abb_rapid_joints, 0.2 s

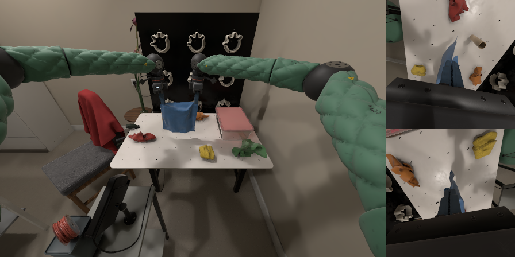R joints 100 20 -98 77 -78 85 142, 907 13 273, -1 7 -100, -100 -6 1, 2. L joints 110 37 -112 86 -71 78 137, 895 208 273, 0 -7 -100, 100 6 0, 2. Torso joints 643. Base. Head 2 36. Camera 154 5 636, 80 3 -60, 4 -100 0
T_ROB_R: MoveAbsJ [100.2,20.1,-97.7,76.7,-77.5,85.1,142.0], vmax, fine, tool0;
T_ROB_R: g_MoveTo 1.7;
T_ROB_L: MoveAbsJ [109.9,37.1,-112.3,85.7,-70.8,78.2,137.4], vmax, fine, tool0;
T_ROB_L: g_MoveTo 1.8;
Set_torso [642.8];
Set_base [0.0,0.0,0.0];
Set_head [2.0,36.1];

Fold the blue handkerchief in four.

T_ROB_R: MoveAbsJ [99.1,18.9,-98.2,73.3,-78.3,84.4,140.5], vmax, fine, tool0;
T_ROB_R: g_MoveTo 0.0;
T_ROB_L: MoveAbsJ [108.3,35.8,-112.4,81.9,-71.4,77.9,134.4], vmax, fine, tool0;
T_ROB_L: g_MoveTo 2.9;
Set_head [1.9,36.0];
